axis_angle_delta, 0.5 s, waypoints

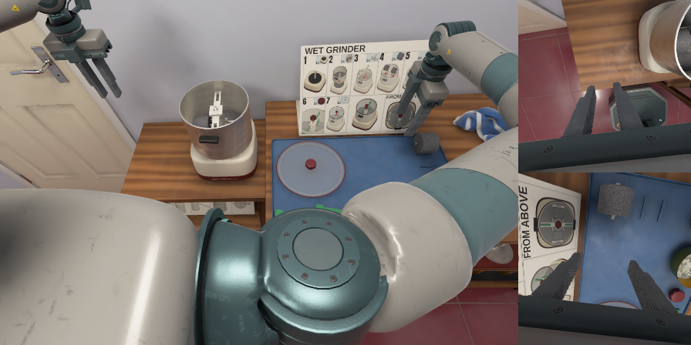R 613 -610 141, -1 1 -100, -100 -1 1, 82. L 623 248 285, 0 0 -100, 0 -100 0, 30. Base. Camera 26 -210 767, 55 6 -83, 1 -100 -6

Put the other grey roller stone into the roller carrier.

right position: -1.0 -10.7 -2.4; rotation: -0.73 -0.57 -0.37 0.7
base: 0.0 0.0 0.0
